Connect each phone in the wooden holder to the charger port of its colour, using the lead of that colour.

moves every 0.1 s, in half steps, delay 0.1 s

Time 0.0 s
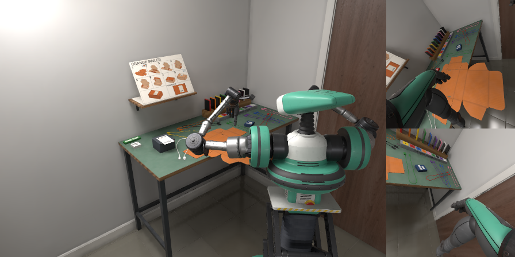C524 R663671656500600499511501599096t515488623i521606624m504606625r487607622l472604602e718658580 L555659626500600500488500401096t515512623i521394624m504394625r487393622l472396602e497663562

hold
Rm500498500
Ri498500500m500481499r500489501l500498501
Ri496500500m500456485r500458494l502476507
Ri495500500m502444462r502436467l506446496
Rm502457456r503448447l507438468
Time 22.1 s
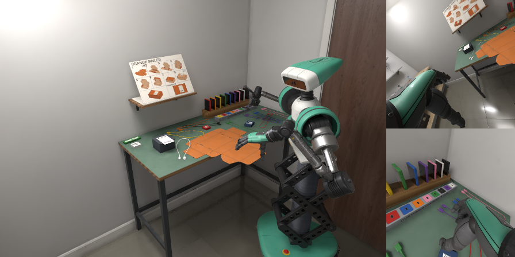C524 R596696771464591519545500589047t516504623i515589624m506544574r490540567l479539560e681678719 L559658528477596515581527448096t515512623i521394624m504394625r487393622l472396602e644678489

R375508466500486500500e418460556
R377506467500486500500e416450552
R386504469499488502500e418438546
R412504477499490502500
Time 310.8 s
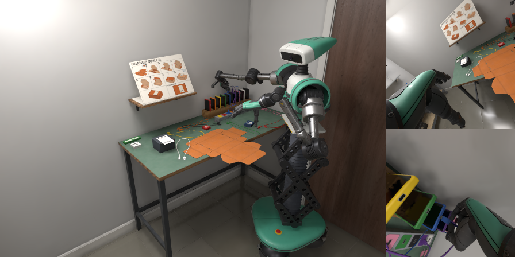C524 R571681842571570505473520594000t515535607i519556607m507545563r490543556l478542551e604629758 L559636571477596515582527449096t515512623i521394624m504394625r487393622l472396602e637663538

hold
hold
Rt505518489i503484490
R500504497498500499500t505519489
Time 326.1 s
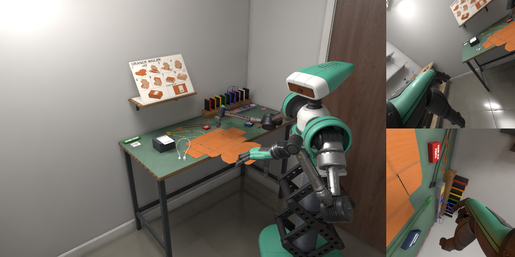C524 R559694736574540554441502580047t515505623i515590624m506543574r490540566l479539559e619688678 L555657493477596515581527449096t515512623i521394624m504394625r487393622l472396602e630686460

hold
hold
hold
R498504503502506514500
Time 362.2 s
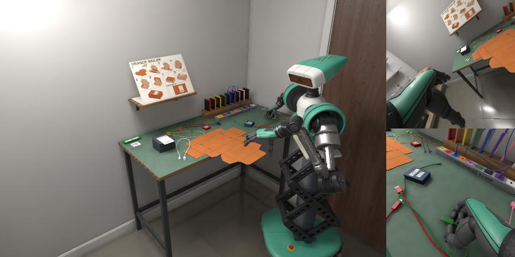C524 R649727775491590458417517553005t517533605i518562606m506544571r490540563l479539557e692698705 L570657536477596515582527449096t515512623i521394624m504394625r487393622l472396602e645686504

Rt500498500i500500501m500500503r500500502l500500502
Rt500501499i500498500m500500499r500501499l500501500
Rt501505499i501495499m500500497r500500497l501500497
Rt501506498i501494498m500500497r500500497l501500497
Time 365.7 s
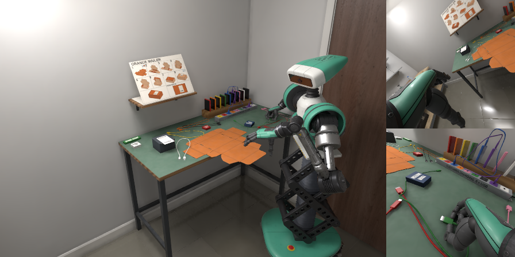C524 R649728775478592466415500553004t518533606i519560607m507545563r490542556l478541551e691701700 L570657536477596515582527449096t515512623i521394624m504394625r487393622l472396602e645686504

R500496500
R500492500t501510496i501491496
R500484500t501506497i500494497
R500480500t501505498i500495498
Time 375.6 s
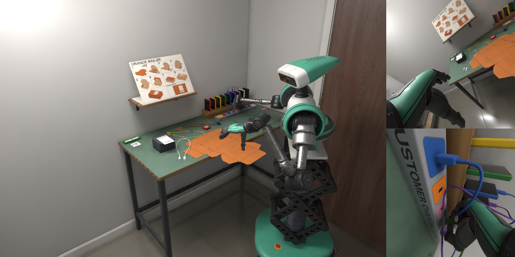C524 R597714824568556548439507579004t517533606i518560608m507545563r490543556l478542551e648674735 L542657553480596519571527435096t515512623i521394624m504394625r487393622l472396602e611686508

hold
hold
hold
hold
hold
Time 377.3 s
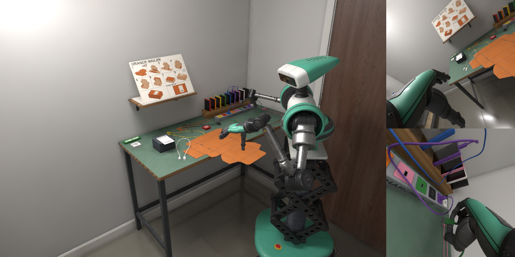C524 R628706813544586525491477597004t517533606i518560608m507545563r490543556l478541551e679677729 L542657553480596519571527435096t515512623i521394624m504394625r487393622l472396602e611686508

R578496489509542544500e535546454
R577498488508540543500
R576498485509540542500
R576498485509540542500
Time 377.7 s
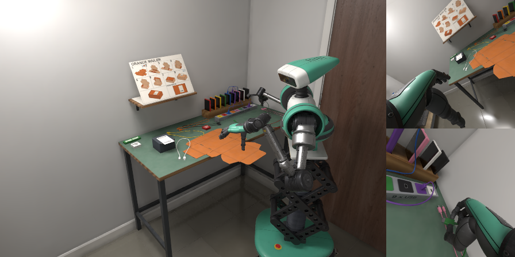C524 R643705810520596521528474592004t517533606i518560608m507545563r490543556l478541551e685688719 L542657553480596519571527435096t515512623i521394624m504394625r487393622l472396602e610686508

R576498485508540543500
R575500487508540543500e505534454
R574500485508540543500i501494497e502532457
R572500484506540542500t501506498i501495498e497532458
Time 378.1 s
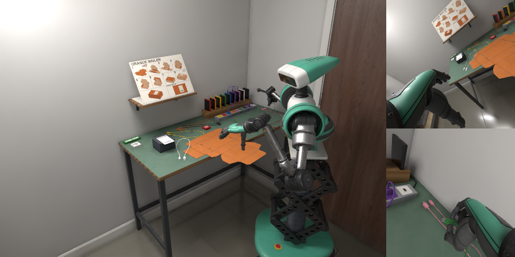C524 R658705807495597525560483578004t517533606i518560608m507545563r490543556l478541551e687696708 L542657553480596519571527435096t515512623i521394624m504394625r487393622l472396602e610686508

R568510486506538539500t501505498
R558520493506532535500t501503499i500497499m500500501r500500501l501500501
R534546505506524525500m500499502r500499502
R511566516502514514500m500499503l501499502
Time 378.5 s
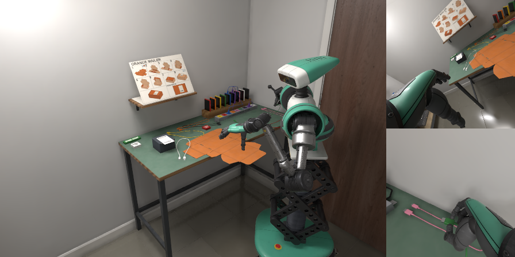C524 R669710806477592532579498561004t518533607i518560608m507545564r490543557l478541552e684702701 L543657553480596519571527435096t515512623i521394624m504394625r487393622l472396602e610686508

R493574520501506506500r500499502
R487568520t500504498i501496498m500500502e491506496
R489548514t500505498
R494526508i501495498m500500499r500500499
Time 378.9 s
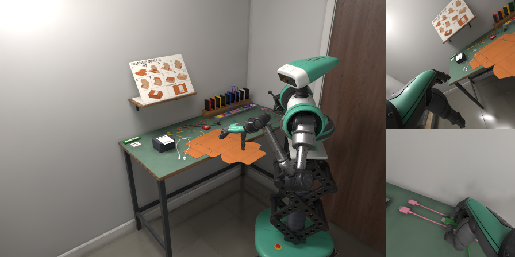C524 R667723810476591533581500559004t517533607i518560608m507544566r490542559l479540553e681703700 L542657553480596519571527435096t515512623i521394624m504394625r487393622l472396602e610686508

R496512502r499501498l500501499
Rt500504498i500497498r500500499
Rm500500501l500500501
Rr500499501
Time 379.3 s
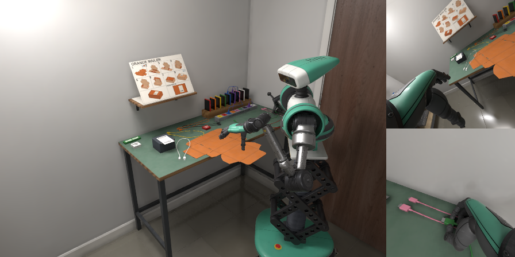C524 R667725810476591533581500559004t517533607i518560608m507544566r490542558l478541553e681704700 L542657553480596519571527435096t515512623i521394624m504394625r487393622l472396602e610686508

Rt500503499i500497499r500500501
R498498499m500500501r500500502
R495500496m500500501
R495504496l501500501
R498508499
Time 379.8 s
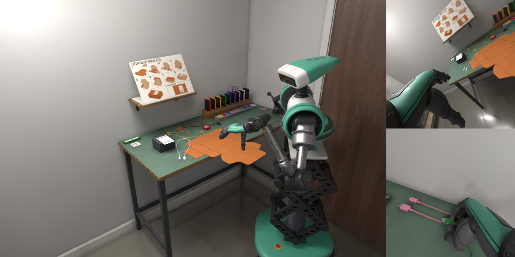C524 R666725810476591533581500559004t517533607i518560608m507544567r490542560l478541554e680704699 L542657553480596519571527435096t515512623i521394624m504394625r487393622l472396602e610686508

R500512500
R500512500m500500501
R500512500
R500512500t500502499m500500502r500499501l500499501
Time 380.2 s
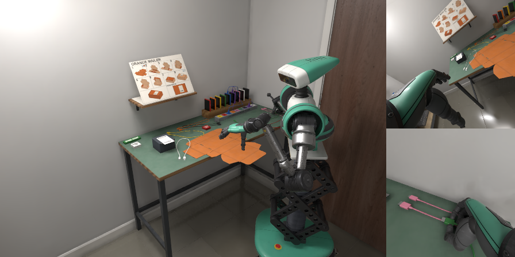C524 R666727810476591533581500559004t517533607i518560608m507544567r490542560l479541555e680704699 L542657553480596519571527435096t515512623i521394624m504394625r487393622l472396602e610686508

hold
Ri500498499
hold
Rr500500501
Ri500498500m500500501l500500501
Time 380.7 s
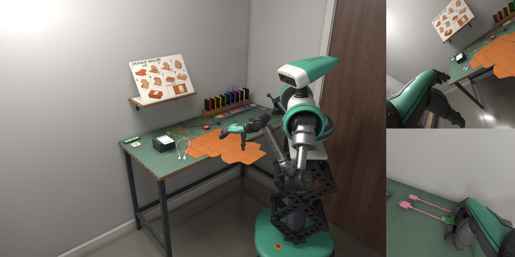C524 R666727810476591533581500559004t517533606i518560607m507544569r490541561l479540555e680704699 L542657553480596519571527435096t515512623i521394624m504394625r487393622l472396602e610686508

R500508500
R500510500
R500514500m500500501r500500501
Rl501500501
R502516501t500501500i500498500m500500502
hold
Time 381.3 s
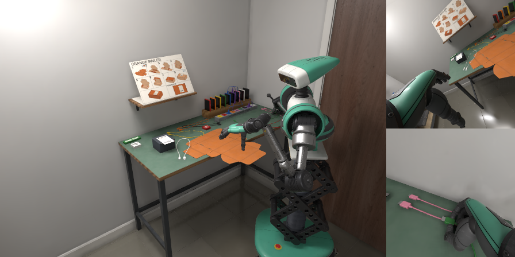C524 R666728810476591534581499559004t517533606i518560608m507544571r490541563l479540557e680704699 L542657553480596519571528435096t515512623i521394624m504394625r487393622l472396602e610686508

Rr500500501
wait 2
R500514500t501505498i501495498
R500512500t501511495i502489495m500500498r499500498l500500499
R502510501t502518491i503483491m500500497r499500497l500500498
R502506501t502519490i503483490
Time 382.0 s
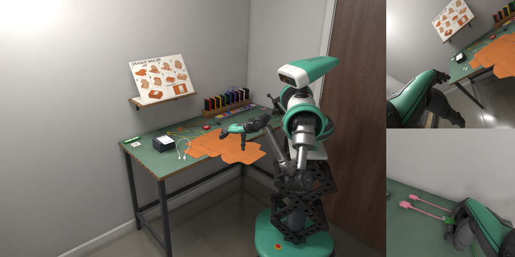C524 R666728810476591533581499559003t518533606i519559607m507544570r490541562l479540556e680704699 L542657553480596519571527435096t515512623i521394624m504394625r487393622l472396602e610686508

R500506500m500500497r500500497l501501498
R500504500m500500497l501501498
R500498500m500500497r500501497l500501498
R500490500m500500497l500500498
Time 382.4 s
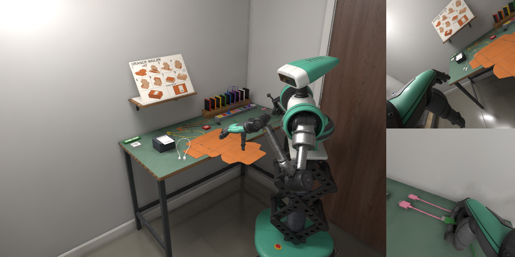C524 R666728810476591533581500559003t518534606i520559608m507544566r490541559l479541554e680704699 L542657553480596519571527435096t515512623i521394624m504394625r487393622l472396602e610686508

R500480500t502517491i502484491m500500497r500501497l500500498
R500476500t502512494i501488494m500500497l500501498
R500482500t501508496i500492496m500501498r500501498l500501498
hold
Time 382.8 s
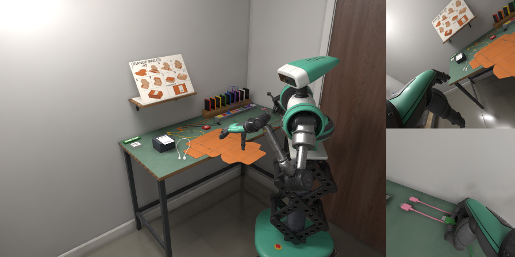C524 R666724810476591533581500559003t518534606i519559608m507544563r490542556l478541551e680704700 L542657553480596519571527435096t515512623i521394624m504394625r487393622l472396602e610686508

Ri501492496r500501499
hold
R500496500
R501484498t500507497i501494497
R502466497e510492507
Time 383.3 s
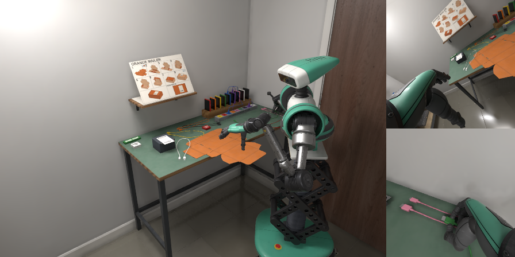C524 R666722810476591533581500559003t518533606i518559608m507545563r490543556l478542551e680704700 L542657553480596519571527435096t515512623i521394624m504394625r487393622l472396602e610686508

R503442490500498497500t500506497i501495497
R502428481498494496500t501506498
R478432479497482488500t501505498i501495498
R450444480496470479500t501506497i501494497
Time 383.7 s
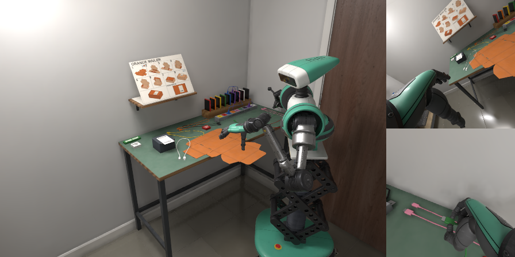C524 R665709806478593531577497564004t517533606i518559608m507545563r490543556l478542551e683701702 L543657553480596519571527435096t515512623i521394624m504394625r487393622l472396602e610686508

R422462484494460471500t501505498i501495498e517476528
R404476488492454467500e514472535
R398482489491450466500t501506497i501494497e505468544
R398480489492450467500t500507497i501493497e498466549
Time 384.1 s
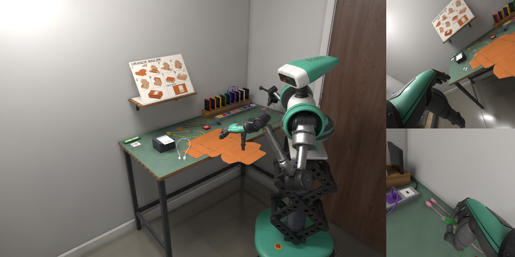C524 R647703803492597521551486585004t518533606i518559608m507545563r490543556l478542551e685696709 L542657553480596519571527435096t515512623i521394624m504394625r487393622l472396602e611686508

R400478487495452464500t501508496i502492496e494464551
R402480484496454462500t501509496i502491496e492460551
R409480481500454460500t501508496i501492496
R413480479503456460500t501509496
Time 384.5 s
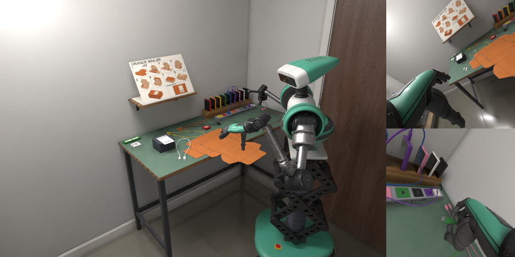C524 R627699800514597519514479597003t517533606i519559608m507545563r490543556l478542551e683687720 L542657553480596519571527435096t515512623i521394624m504394625r487393622l472396602e610686508

R416480479504458458500t501510495i501491495
R416480479504458458500
R417480477505458456500e472436551
R420480477505460456500t501510496e466428552
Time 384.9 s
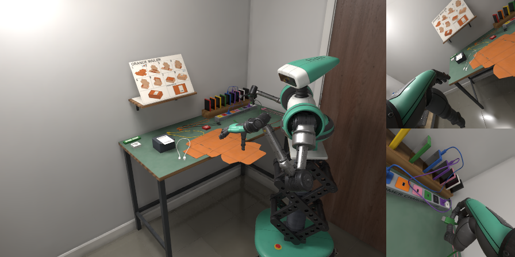C524 R610695795536588530477477595003t517533606i518559608m507545563r490543556l478542551e678676731 L542657553480596519571527435096t515512623i521394624m504394625r487393622l472396602e611686508

R424480475508464453500
R426482475510466453500
R436482479511470456500e446444529
R446484482511474458500e444502508
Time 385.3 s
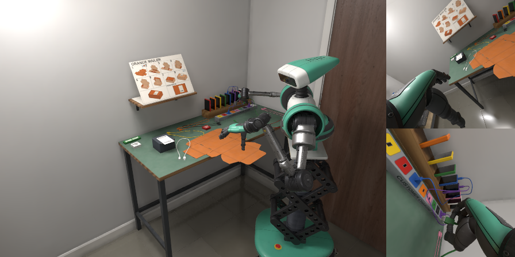C524 R596691791555569547448484584003t517534606i518559608m507545563r490543556l478542551e668660740 L542657553480596519571527435096t515512623i521394624m504394625r487393622l472396602e610686508

R444484481511474458500e444536495
R440488477511472456500t501509496
R447486480512476461500t501508496i501492496
R464490485508484473500t501509496i502491496
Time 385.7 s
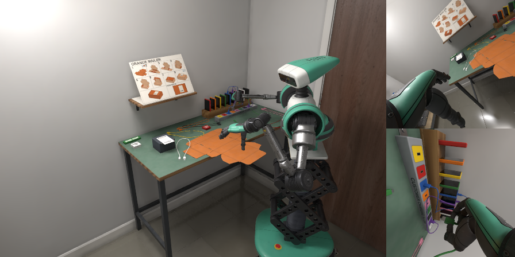C524 R585687788563546563431497572003t517533606i518559608m507545563r490543556l478542551e656667739 L542657553480596519571527435096t515512623i521394624m504394625r487393622l472396602e611686508

R480494493505490486500t501508496i501492496
R494498498502496494500t501505498i501495497
Ri501495498
Rm500500501
